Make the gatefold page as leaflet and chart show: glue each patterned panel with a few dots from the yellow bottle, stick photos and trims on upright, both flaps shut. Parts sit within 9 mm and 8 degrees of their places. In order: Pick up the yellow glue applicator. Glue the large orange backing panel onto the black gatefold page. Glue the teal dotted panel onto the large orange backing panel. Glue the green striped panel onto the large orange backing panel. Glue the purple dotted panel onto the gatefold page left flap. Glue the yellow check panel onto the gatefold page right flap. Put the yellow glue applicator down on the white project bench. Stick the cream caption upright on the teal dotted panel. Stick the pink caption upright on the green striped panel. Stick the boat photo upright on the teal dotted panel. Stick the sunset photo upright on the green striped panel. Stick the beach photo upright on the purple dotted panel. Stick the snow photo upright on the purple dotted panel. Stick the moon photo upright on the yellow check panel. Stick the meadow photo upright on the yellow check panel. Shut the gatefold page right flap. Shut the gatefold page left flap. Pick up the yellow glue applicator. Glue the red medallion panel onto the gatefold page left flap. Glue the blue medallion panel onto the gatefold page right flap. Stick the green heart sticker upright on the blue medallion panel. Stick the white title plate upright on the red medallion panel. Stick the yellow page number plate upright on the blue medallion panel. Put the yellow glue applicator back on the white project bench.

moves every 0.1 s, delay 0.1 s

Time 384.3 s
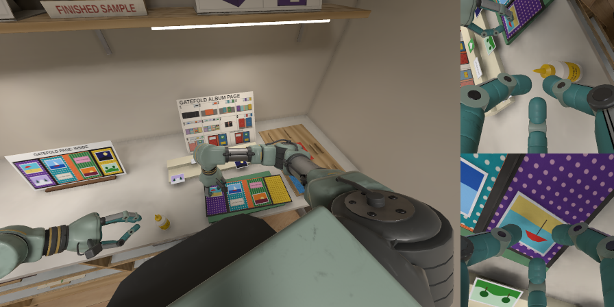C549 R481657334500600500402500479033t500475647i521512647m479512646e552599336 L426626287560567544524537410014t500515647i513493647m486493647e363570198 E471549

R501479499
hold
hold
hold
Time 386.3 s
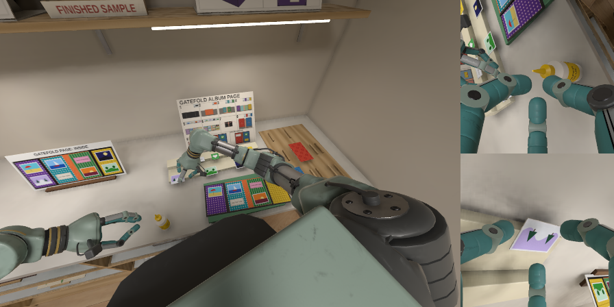C549 R445656349455588487415453475049t500467647i528516647m472516647e536609328 L426626287560567544524537410014t500515647i513493647m486493647e363570198 E471549

R485518496
R487515496
R489511496
R492507496t500503500i498499500m502499500
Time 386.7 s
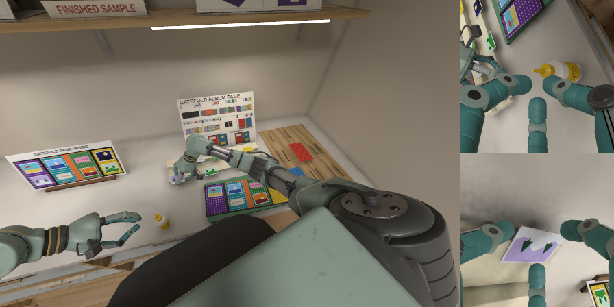C549 R439662348455588487415453475049t500467647i528516647m472516647e530611325 L426626287560567544525537410014t500515647i513493647m486493647e363570198 E471549

R496502497t500504499i495497499m504498499
R500498499t500503500i497498500m503499500
R502496499t500502499i498499499m502499499
R503495500t500505499i496498499m504498499
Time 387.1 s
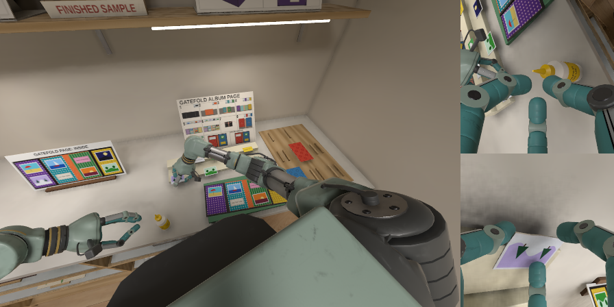C549 R439663348455588487415453475043t500469647i525514646m475515646e529611325 L426626287560567544524537410014t500515647i513493647m486493647e363570198 E471549

Ri495497498m505497498
R503496500t500504499
R502495500t500504499i497498499m503498499
R502495500m502499500
